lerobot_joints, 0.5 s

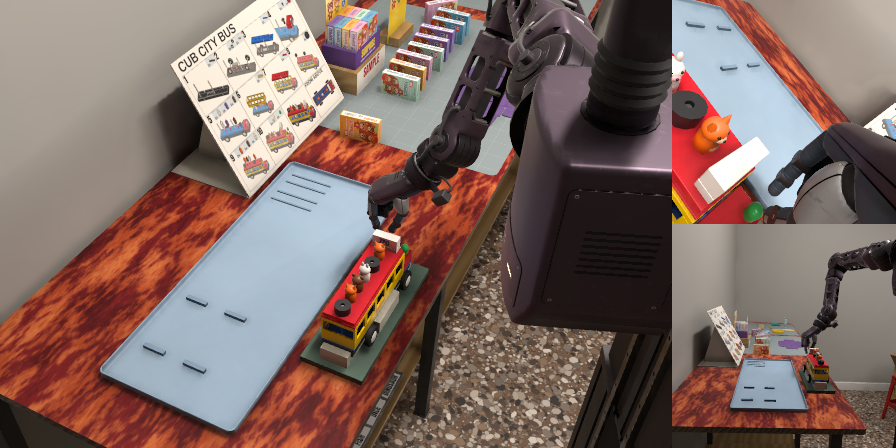R joints 39 93 -108 117 -33 -32 124, 257 -391 111, 0 1 -100, 99 -10 0, 2, tips 11 29 104, 16 50 107, 5 37 62, -8 34 55, -18 33 50. Torso joints 805. Base. Camera 244 605 987, 7 -75 -66, -99 -10 0
{"j1.pos": 39.1, "j2.pos": 93.3, "j3.pos": -108.4, "j4.pos": 117.1, "j5.pos": -32.8, "j6.pos": -31.5, "j7.pos": 123.6, "grip.pos": 2, "thumb_x.pos": 10.8, "thumb_y.pos": 29.1, "thumb_z.pos": 104.0, "index_x.pos": 16.3, "index_y.pos": 49.7, "index_z.pos": 106.6, "middle_x.pos": 5.2, "middle_y.pos": 36.9, "middle_z.pos": 62.0, "ring_x.pos": -8.4, "ring_y.pos": 34.1, "ring_z.pos": 55.3, "little_x.pos": -18.1, "little_y.pos": 33.2, "little_z.pos": 49.8, "t1.pos": 805.1, "forward.pos": 0.0, "left.pos": 0.0, "turn_left.pos": 0.0}

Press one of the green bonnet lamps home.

{"j1.pos": 38.5, "j2.pos": 91.2, "j3.pos": -109.3, "j4.pos": 114.8, "j5.pos": -35.1, "j6.pos": -32.4, "j7.pos": 126.4, "grip.pos": 0, "thumb_x.pos": 11.9, "thumb_y.pos": 30.0, "thumb_z.pos": 104.1, "index_x.pos": 13.6, "index_y.pos": 48.1, "index_z.pos": 105.1, "middle_x.pos": 5.2, "middle_y.pos": 37.0, "middle_z.pos": 61.3, "ring_x.pos": -8.4, "ring_y.pos": 34.2, "ring_z.pos": 55.5, "little_x.pos": -18.2, "little_y.pos": 33.4, "little_z.pos": 49.3, "t1.pos": 805.1, "forward.pos": 0.0, "left.pos": 0.0, "turn_left.pos": 0.0}
